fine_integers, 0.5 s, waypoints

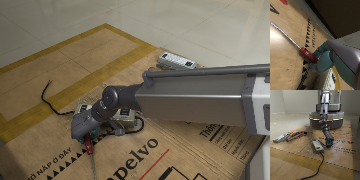R 746 242 26, 23 -10 -97, 45 89 1, 20, tips 14 27 122, 23 62 123, 6 61 123, -8 30 74, -18 32 66. Camera 325 434 655, 51 -53 -68, -72 -69 0
74587,24161,2631,6763,28094,-679,1960,1409,2700,12219,2345,6173,12270,632,6148,12330,-818,2986,7413,-1760,3161,6634

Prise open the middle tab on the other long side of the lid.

68752,26955,18615,7364,30736,282,473,1512,3212,12101,2377,6079,12271,631,5845,12228,-815,2972,7193,-1654,3156,6612
